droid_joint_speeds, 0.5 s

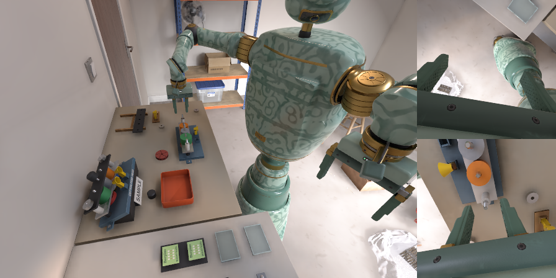R joints 108 72 -114 127 116 -95 13, 356 -321 1034, -1 0 -100, 93 -36 -1, 41. L joints 72 87 -44 130 158 -140 99, 301 379 1177, 0 0 -100, 0 -100 0, 110. Torso joints 400. Base. Camera 695 433 1528, -43 -65 -63, -84 54 2

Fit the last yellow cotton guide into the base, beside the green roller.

[-0.08, 0.14, -0.03, -0.65, -0.01, 0.13, -0.83, 0.63, -0.01, 0.00, 0.00, 0.00, -0.01, 0.01, -0.01, 0.00, 0.002, 0.000, 0.000, 0.000]
